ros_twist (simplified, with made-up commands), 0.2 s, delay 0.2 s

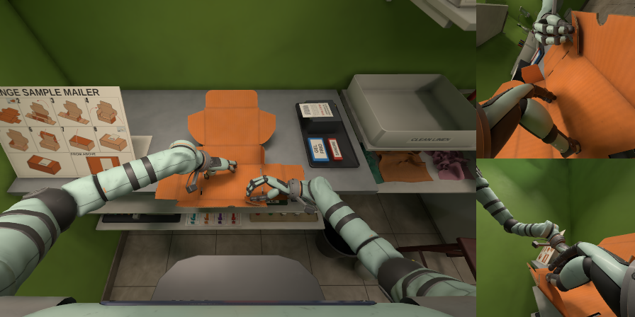R 341 -41 933, -37 84 -40, 60 55 59, 5, tips 13 33 103, 17 51 105, 4 51 105. L 446 60 893, 20 4 -98, -30 95 -2, 81, tips 14 9 102, 18 -85 105, 4 -90 105. Base. Head 0 54. Camera 67 0 1526, 57 0 -82, 0 -100 0

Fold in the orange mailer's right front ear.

right_twist: {linear: {x: 0.042, y: -0.074, z: 0.036}, angular: {x: -0.01, y: 0.00, z: -0.71}}
right_gripper: {position: 0.016}
right_thumb: {thumb_x: 0.000, thumb_y: 0.000, thumb_z: 0.000}
right_index: {index_x: 0.000, index_y: 0.000, index_z: 0.000}
right_middle: {middle_x: 0.000, middle_y: 0.000, middle_z: 0.000}
left_twist: {linear: {x: -0.001, y: 0.001, z: 0.029}, angular: {x: 0.00, y: 0.00, z: 0.00}}
left_gripper: {position: 0.068}
left_thumb: {thumb_x: 0.000, thumb_y: 0.000, thumb_z: 0.000}
left_index: {index_x: 0.000, index_y: 0.000, index_z: 0.000}
left_middle: {middle_x: 0.000, middle_y: 0.000, middle_z: 0.000}
cmd_vel: {linear: {x: 0.000, y: 0.000}, angular: {z: 0.00}}
head: {pan: 0.00, tilt: 0.00}
